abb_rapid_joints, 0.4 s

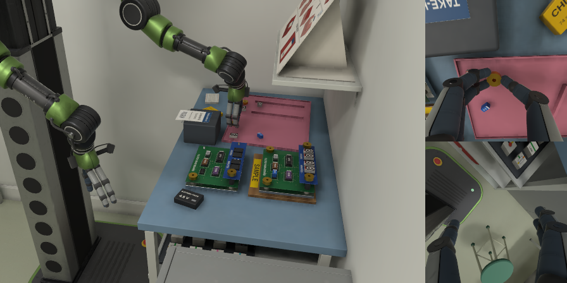R joints 1 -37 91 19 -71 31, 147 -205 783, 26 -13 -96, 70 -65 28, 126, tips 0 -75 146, 12 74 147, -12 74 147. L joints -13 9 64 -41 -78 -78, 495 195 844, 0 0 -100, 20 98 0, 16, tips 0 16 145, 12 -17 146, -12 -17 146. Torso joints 827. Base. Camera 600 -1062 1503, -13 85 -51, 99 15 2
T_ROB_R: MoveAbsJ [0.8,-37.2,91.3,19.5,-71.1,30.7], vmax, fine, tool0;
T_ROB_R: g_MoveTo 126.1;
T_ROB_R: Set_thumb [0.0,-74.9,145.6];
T_ROB_R: Set_index [11.5,73.7,146.7];
T_ROB_R: Set_middle [-11.5,73.7,146.7];
T_ROB_L: MoveAbsJ [-13.5,9.0,63.9,-41.2,-78.2,-77.6], vmax, fine, tool0;
T_ROB_L: g_MoveTo 15.7;
T_ROB_L: Set_thumb [0.0,15.6,144.7];
T_ROB_L: Set_index [11.5,-17.2,146.4];
T_ROB_L: Set_middle [-11.5,-17.3,146.4];
Set_torso [827.1];
Set_base [0.0,0.0,0.0];

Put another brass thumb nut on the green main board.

T_ROB_R: MoveAbsJ [0.7,-37.2,91.3,19.5,-71.0,30.8], vmax, fine, tool0;
T_ROB_R: Set_index [11.5,73.6,146.7];
T_ROB_R: Set_middle [-11.5,73.6,146.7];
T_ROB_L: MoveAbsJ [-29.1,9.7,66.6,-40.3,-83.4,-76.9], vmax, fine, tool0;
T_ROB_L: g_MoveTo 0.5;
T_ROB_L: Set_thumb [0.0,6.5,141.6];
T_ROB_L: Set_index [11.5,-9.0,143.2];
T_ROB_L: Set_middle [-11.5,-8.3,143.5];
